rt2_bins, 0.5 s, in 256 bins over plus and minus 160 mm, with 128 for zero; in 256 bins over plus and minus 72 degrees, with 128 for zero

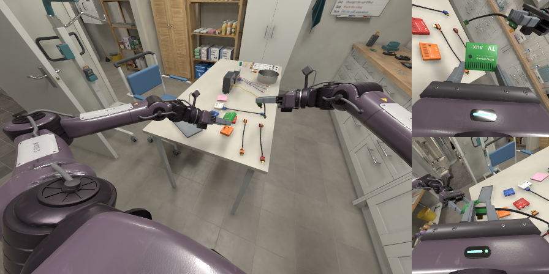R 665 112 294, -1 94 -33, 95 -9 -30, 25. L 570 220 198, 59 -70 -40, -43 -69 59, 69. Camera 126 44 590, 60 36 -71, 51 -86 0

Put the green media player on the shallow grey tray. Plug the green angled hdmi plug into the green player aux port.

0 141 143 157 166 154 121 255 132 102 152 94 110 120 118
